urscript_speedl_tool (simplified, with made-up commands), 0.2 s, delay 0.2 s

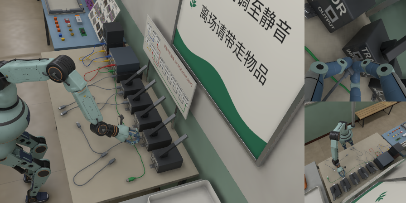R 88 1307 1087, 81 52 28, 53 -45 -72, 6, tips 0 -14 146, 2 1 141, -13 8 147. Base. Camera 1358, 9 69 72, 99 -13 0

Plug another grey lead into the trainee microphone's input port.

speedl(in_tool([0.017, 0.009, 0.028, 0.00, 0.00, 0.00]), a=5)
rq_move(255)
set_thumb([0.000, 0.000, 0.000])
set_index([0.000, 0.000, 0.000])
set_middle([0.000, 0.000, 0.000])
set_base([0.000, 0.000, 0.00])
